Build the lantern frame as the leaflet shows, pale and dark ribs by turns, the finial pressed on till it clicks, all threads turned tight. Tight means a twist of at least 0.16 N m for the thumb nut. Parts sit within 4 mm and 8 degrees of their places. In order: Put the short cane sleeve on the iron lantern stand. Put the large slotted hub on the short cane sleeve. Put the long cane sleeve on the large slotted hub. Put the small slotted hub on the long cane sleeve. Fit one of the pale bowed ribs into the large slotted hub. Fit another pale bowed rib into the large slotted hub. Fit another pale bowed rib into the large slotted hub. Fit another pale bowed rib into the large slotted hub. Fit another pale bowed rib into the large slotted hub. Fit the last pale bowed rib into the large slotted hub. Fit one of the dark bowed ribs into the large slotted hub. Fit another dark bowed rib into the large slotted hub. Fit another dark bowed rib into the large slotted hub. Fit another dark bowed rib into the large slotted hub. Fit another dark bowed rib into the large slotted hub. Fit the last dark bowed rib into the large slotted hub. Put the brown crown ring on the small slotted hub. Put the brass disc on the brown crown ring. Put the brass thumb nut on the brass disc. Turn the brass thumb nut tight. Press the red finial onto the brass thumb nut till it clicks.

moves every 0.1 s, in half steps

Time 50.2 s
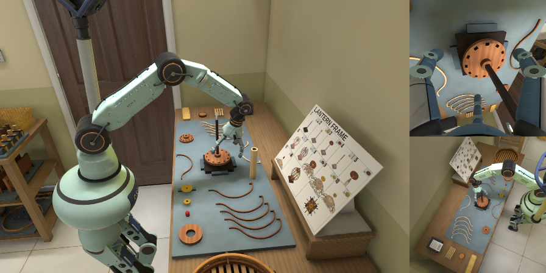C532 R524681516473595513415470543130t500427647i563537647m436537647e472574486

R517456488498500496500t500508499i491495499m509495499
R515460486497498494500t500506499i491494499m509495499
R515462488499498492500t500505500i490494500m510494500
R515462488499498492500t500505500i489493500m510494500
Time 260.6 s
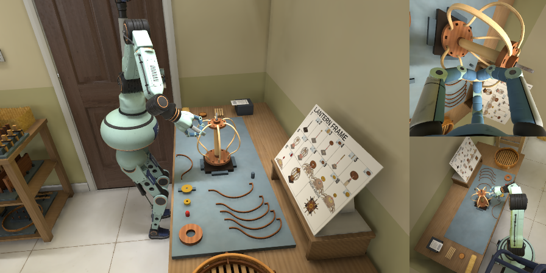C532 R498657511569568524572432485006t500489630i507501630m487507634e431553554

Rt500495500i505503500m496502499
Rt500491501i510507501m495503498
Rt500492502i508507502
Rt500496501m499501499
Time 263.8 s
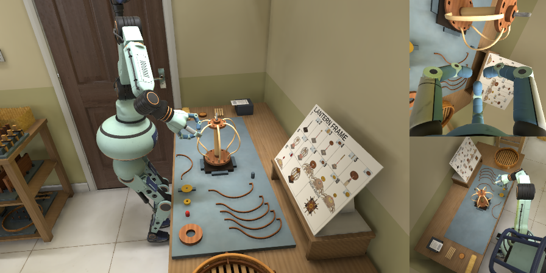C532 R494642484569568524572432485023t500480632i517510633m483510632e427548536

B500477500
B500483500
B500490500
hold
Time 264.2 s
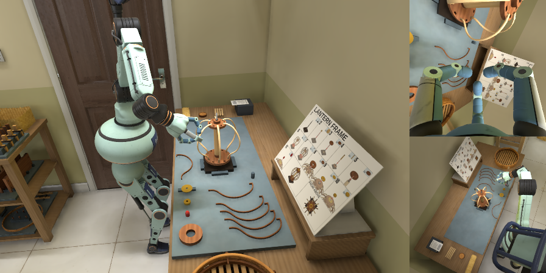C532 R495642476569568524572432485023t500480632i517510633m483510632e428548528

hold
hold
hold
hold
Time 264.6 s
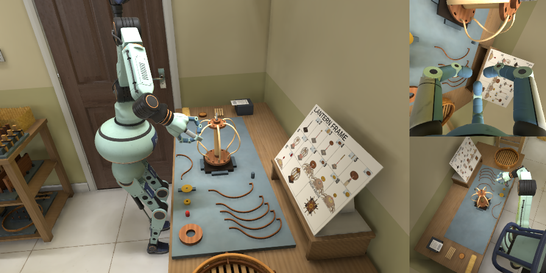C532 R495642477569568524572432485023t500480632i517510633m483510632e428548528

hold
hold
R510512497503498506500t500499500i501501500m499501500
R521530492505496513500
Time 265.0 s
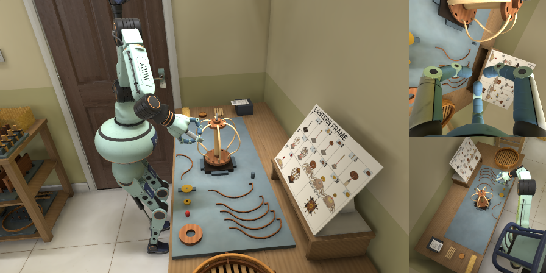C532 R496644476567570526574435485024t500480632i517510633m483510632e429549527

R537548486508496523500
R546562483509496531500
R552572480506496536500
R556578480502498538500
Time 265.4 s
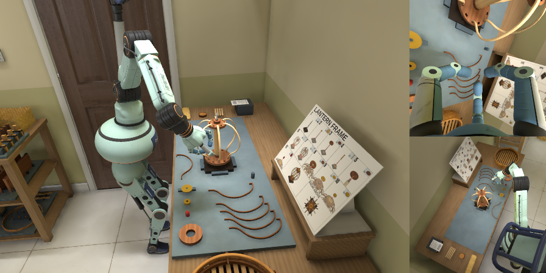C532 R505659473547582532588455485026t500479632i518511633m482511632e439559519

R558578480496502537500
R558578480492504537500
R558578482490506535500
R558580482485508534500
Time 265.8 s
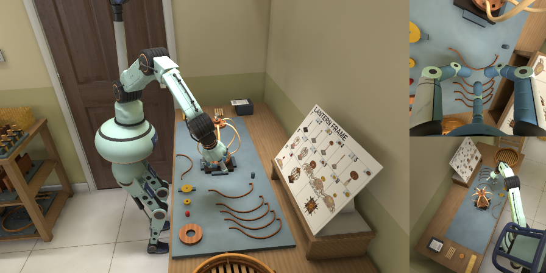C532 R516674469527592528596477484026t500479632i518511633m482511632e453575514

R558582482481510532500
R556578482479512528500
R553576484476514523500
R549570487476514519500
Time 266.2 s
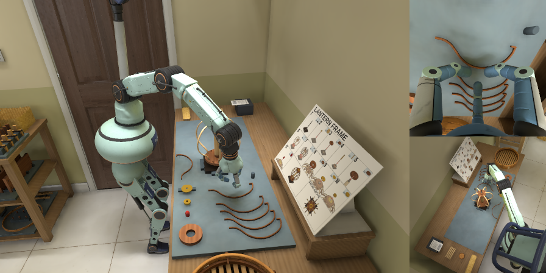C532 R529693464506599510597497477026t500479632i518511633m482511632e467593514

R537552490479510512500
R525534491485506508500
R513518495490504503500
hold
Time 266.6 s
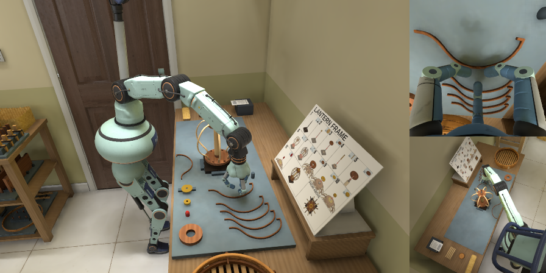C532 R533700463501600501596500473026t500479632i518511633m482511632e472604515

R502502500498500500500
hold
hold
hold
R500516498
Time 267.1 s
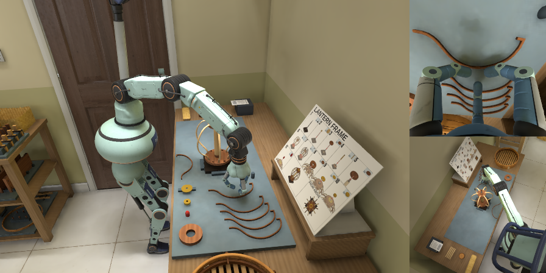C532 R533700463500600500596500473026t500479632i518511633m482511632e473604516

R500534498
R500540498
R500536498
R500532500
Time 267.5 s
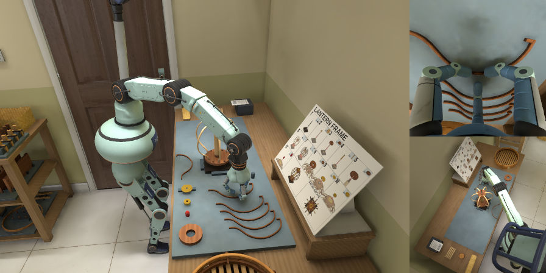C532 R533708462500600500596500473026t500479632i518511633m482511632e473609515

R500526500
R500514500
hold
Rt500505500i496497500m504498500
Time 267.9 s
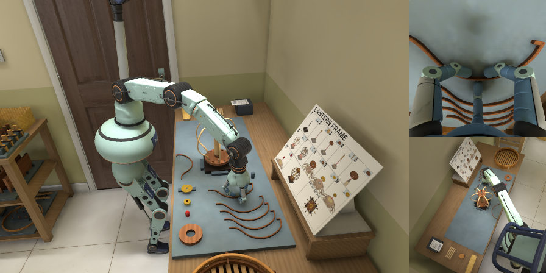C532 R533711462500600500596500473025t500479632i518511632m482511632e474612514

hold
Rm504498500
R500502500t500504500i496498500m504497500
Ri496498500m504497500
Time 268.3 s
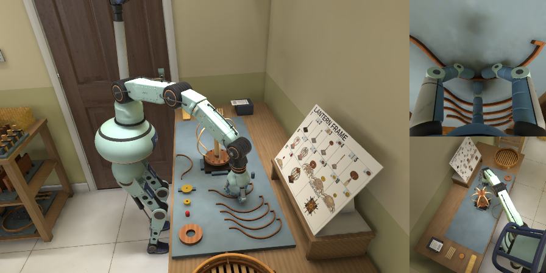C532 R533711462500600500596500473016t500485632i514508632m486508632e474612514

Rt500503500i496498500
Rt500504500i496498500m504498500
Ri496498500m500500501
Rt500504500i496498500
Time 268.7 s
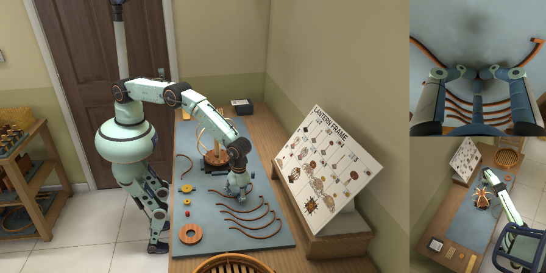C532 R533711462501600500596500473008t500489632i510505633m489506633e474612514

Rt500504500i495498500m499501500
Rt500505500i495498500
Rt500505500i495498500
Rt500501499i498499498m505497498
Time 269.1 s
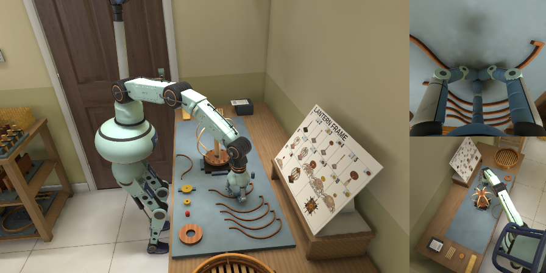C532 R533711463501600500596499473004t500493633i507504634m487508633e474611514

Rt500503496i494497495m509495495
Rt500505495i492495492m511493493
hold
Rt500506496i491495493
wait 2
R500490500
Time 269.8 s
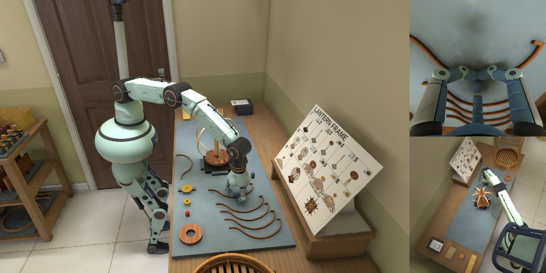C532 R533711462500600500596500473003t500492632i507504632m489506632e474612514

R500476500
R498456500500502500500
R494438501500504500500
R480424504500518500500
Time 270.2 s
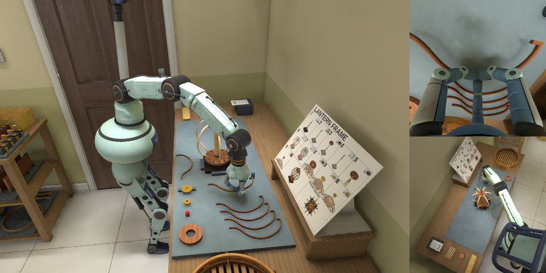C532 R532700463501600500595499470003t500492632i507503633m489506632e472604515

R463416508500532498500
R449410509500542496500
R441410512499546494500
R439412511497550494500
